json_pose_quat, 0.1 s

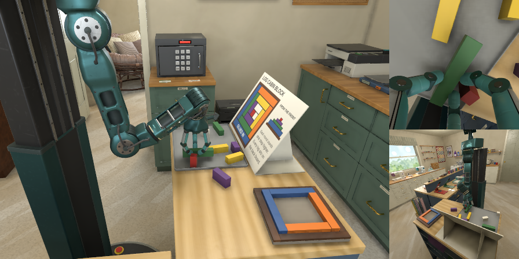R 322 193 53, 0 0 -100, 24 -97 0, 27, tips 0 -27 153, 16 9 152, -18 10 151. Base. Camera 476 -660 589, -16 87 -46, 98 18 0
{"arm": {"position": [0.322, 0.193, 0.053], "rotation": [0.001, 0.993, 0.119, -0.002], "gripper": 0.027, "thumb": [0.000, -0.027, 0.153], "index": [0.016, 0.009, 0.152], "middle": [-0.018, 0.010, 0.151]}, "base": [0.000, 0.000, 0.000]}

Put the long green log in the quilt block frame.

{"arm": {"position": [0.326, 0.190, 0.083], "rotation": [-0.002, 0.994, 0.110, 0.006], "gripper": 0.012, "thumb": [0.000, -0.022, 0.151], "index": [0.013, 0.007, 0.150], "middle": [-0.016, 0.009, 0.151]}}
